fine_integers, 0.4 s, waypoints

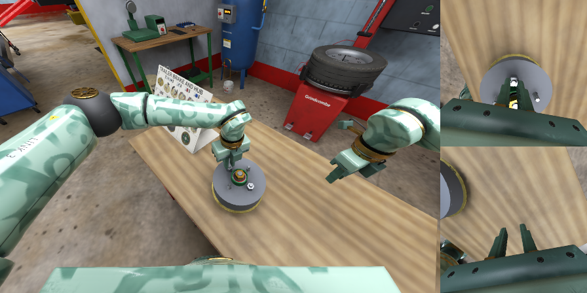R 343 -346 189, 0 0 -100, 36 -93 0, 27. L 422 -33 140, 1 0 -100, 41 -91 0, 14. Base. Head 0 50. Camera 131 0 584, 64 0 -77, 0 -100 0
34332,-34601,18926,30881,5773,-66,2735,42187,-3334,13969,-30691,-6598,-94,1424,0,0,0,-17,8731

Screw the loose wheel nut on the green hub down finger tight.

34344,-34599,18904,30878,5773,-70,2735,42090,-3344,13882,-24345,-19774,-30,1424,2,5,1,-15,8727
